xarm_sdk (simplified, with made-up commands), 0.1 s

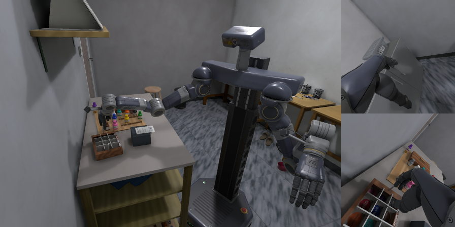R 587 -520 119, 1 -8 -100, -23 -97 8, 30, tips 15 25 124, 24 70 125, 7 69 125, -10 40 66, -22 40 58. L 341 420 172, 20 3 -98, -96 -17 -20, 96, tips 15 12 123, 21 -106 124, 4 -106 125, -13 -107 122, -28 -104 102. Base. Camera 975 439 680, -63 -64 -44, -72 69 3
right.set_servo_cartesian([587.4, -519.9, 119.1, 175.5, -1.9, -13.2])
right.set_gripper_position(263)
right.move_thumb(14.8, 24.8, 124.4)
right.move_index(23.9, 69.6, 124.9)
right.move_middle(6.8, 69.2, 124.9)
right.move_ring(-9.9, 40.3, 65.6)
right.move_little(-21.8, 39.7, 58.4)
left.set_servo_cartesian([341.0, 419.6, 171.7, -168.3, 0.0, -80.1])
left.set_gripper_position(850)
left.move_thumb(15.0, 12.0, 123.1)
left.move_index(21.1, -105.7, 124.2)
left.move_middle(4.0, -106.2, 125.3)
left.move_ring(-12.5, -106.9, 121.5)
left.move_little(-28.1, -104.4, 102.2)
base.move(0.0, 0.0, 0.0)

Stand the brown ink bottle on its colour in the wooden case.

right.set_servo_cartesian([572.0, -545.5, 123.7, 176.5, -1.5, -1.6])
right.set_gripper_position(286)
right.move_thumb(14.9, 23.3, 124.4)
right.move_index(23.8, 70.9, 124.9)
right.move_middle(6.8, 70.5, 124.9)
right.move_ring(-9.9, 40.2, 65.4)
right.move_little(-21.4, 39.7, 58.0)
left.set_servo_cartesian([340.9, 419.0, 172.0, -168.3, 0.0, -80.1])
base.move(0.0, -0.2, 0.0)
